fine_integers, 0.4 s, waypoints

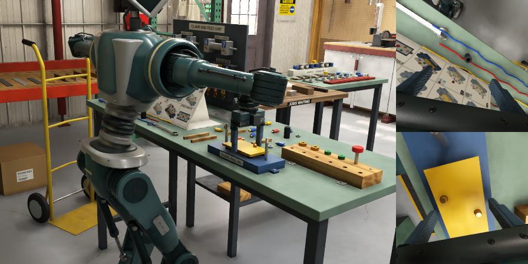R 295 -284 54, 0 -2 -100, 100 0 0, 98. L 280 361 173, -1 0 -100, -32 95 0, 110. Base. Camera -679 -1328 506, 57 77 -28, 81 -59 3
29465,-28422,5387,22143,22072,-199,9784,27987,36110,17266,5087,-30943,16,11000,0,0,0

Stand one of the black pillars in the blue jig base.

33333,-27054,9593,22139,22049,-197,5784,27988,36111,17282,5086,-30944,16,11000,-13,-9,-1
